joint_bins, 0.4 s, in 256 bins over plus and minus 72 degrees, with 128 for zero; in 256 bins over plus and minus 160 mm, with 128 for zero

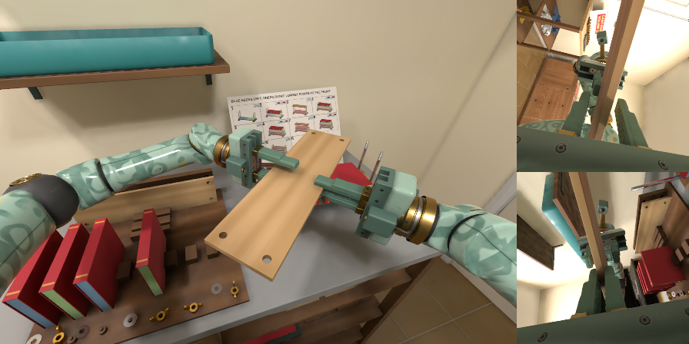R joints 52 38 -48 119 105 -31 -114, 465 11 266, 23 97 0, 0 0 -100, 7. L joints 75 45 -69 90 -39 74 -15, 482 70 266, -24 -97 0, 1 0 100, 35. Torso joints 312. Base. Head 18 37. Camera 159 27 512, 76 24 -60, 31 -95 0

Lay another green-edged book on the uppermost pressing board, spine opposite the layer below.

128 128 128 127 128 128 127 1 132 139 125 125 120 138 131 80 128 128 128 128 128 128
